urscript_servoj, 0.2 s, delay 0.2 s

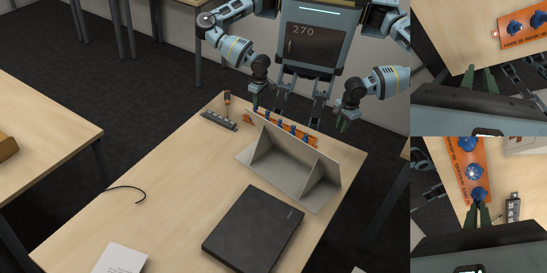R joints 90 44 -105 121 -114 74 5, 351 -174 848, 1 1 -100, 97 -22 0, 8. L joints 94 48 -103 113 -106 74 23, 403 218 865, 0 0 -100, -71 -71 1, 21. Torso joints 482. Base. Camera 1688 98 1898, -67 -27 -69, -37 93 0
servoj([1.5768, 0.7691, -1.8246, 2.1165, -1.9814, 1.2970, 0.0829]) # right
rq_move(236) # right
servoj([1.6376, 0.8409, -1.7912, 1.9792, -1.8505, 1.2846, 0.4081]) # left
rq_move(206) # left
set_torso([0.482])
set_base([0.000, 0.000, 0.0000])

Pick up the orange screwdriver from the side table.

servoj([1.5815, 0.7699, -1.8212, 2.1243, -1.9769, 1.3031, 0.0868]) # right
rq_move(206) # right
servoj([1.6400, 0.8505, -1.7909, 1.9918, -1.8514, 1.2873, 0.4106]) # left
